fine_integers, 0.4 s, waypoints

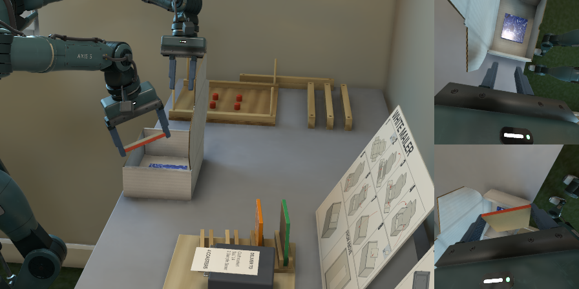R 482 -141 957, 24 20 -95, -86 -42 -30, 94. L 517 167 982, 0 -41 -91, -100 0 0, 36. Base. Camera 779 -1554 1575, -9 91 -40, 99 11 2
48231,-14089,95672,-24156,14855,-1409,9353,51747,16658,98202,19900,-19794,4256,3646,0,0,0

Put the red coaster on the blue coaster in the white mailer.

49241,-5547,92158,-20970,18164,3053,9062,51771,16679,98189,19896,-19791,4261,3646,16,-9,0
